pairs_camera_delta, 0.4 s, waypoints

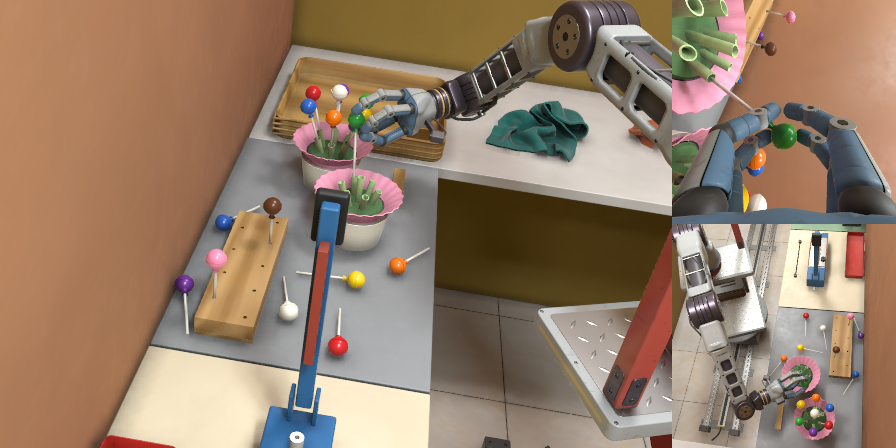R 49 -187 1502, -90 29 -33, 11 -57 -82, 2, tips 18 -11 144, 18 8 142, -18 21 147, -18 -21 146. Base. Camera 896, 11 -82 -56

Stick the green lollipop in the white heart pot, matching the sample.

position x=+0 y=+11 z=+2 grip=+1 index index_x=+0 index_y=+0 index_z=+0 middle middle_x=+0 middle_y=-14 middle_z=-4 ring ring_x=+0 ring_y=+13 ring_z=-4 | base forward=+0 left=+0 turn_left=+0.0
